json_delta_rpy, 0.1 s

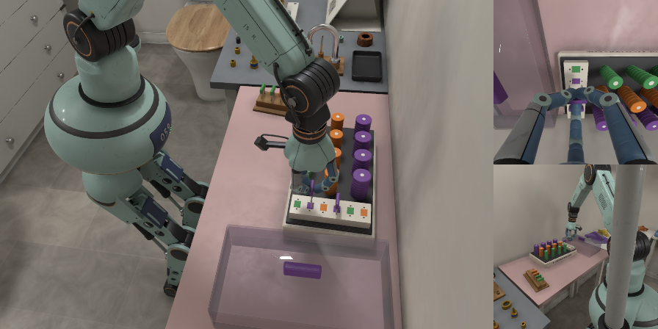R 481 -251 133, 4 0 -100, 52 85 2, 4, tips 0 -6 145, 6 3 145, -14 8 145. Base. Camera 499 -810 814, -17 65 -74, 98 18 -7

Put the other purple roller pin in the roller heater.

{"arm": {"position": {"x": -0.4, "y": 0.2, "z": -1.8}, "rotation": {"roll": 0.5, "pitch": 0.2, "yaw": -0.5}, "grip": 0.00}}
